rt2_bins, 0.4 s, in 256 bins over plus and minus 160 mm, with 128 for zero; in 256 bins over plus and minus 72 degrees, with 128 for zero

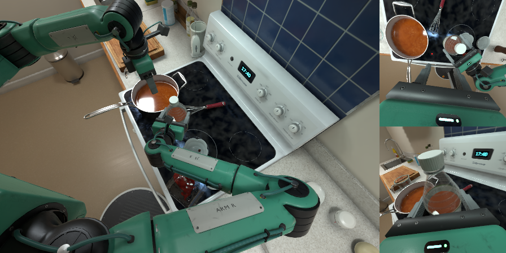R 528 -233 211, 94 3 -35, 3 -100 -1, 83. L 528 -158 369, -2 -8 -100, -75 -66 7, 60. Camera 189 -406 823, 43 16 -89, 28 -96 -3

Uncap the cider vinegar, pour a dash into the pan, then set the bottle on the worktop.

0 128 159 128 128 128 132 86 129 103 118 136 126 118 117
